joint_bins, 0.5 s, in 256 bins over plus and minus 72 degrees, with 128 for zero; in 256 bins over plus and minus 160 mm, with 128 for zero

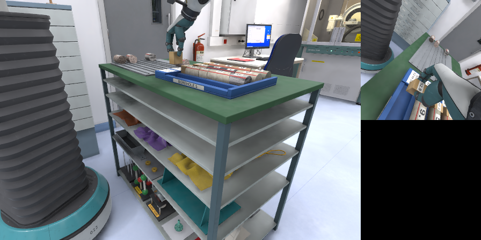R joints 9 71 59 106 -93 -97, 305 -613 990, 0 0 -100, 38 93 0, 24, tips 15 28 124, 23 67 125, 7 67 125, -10 42 56, -22 41 51. Torso joints 453. Base. Camera -408 -1000 1060, 81 42 -41, 46 -89 1

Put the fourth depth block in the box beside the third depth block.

136 116 116 114 128 120 24 128 128 128 128 128 128 128 128 128 128 128 128 128 128 128 128 128 128 128
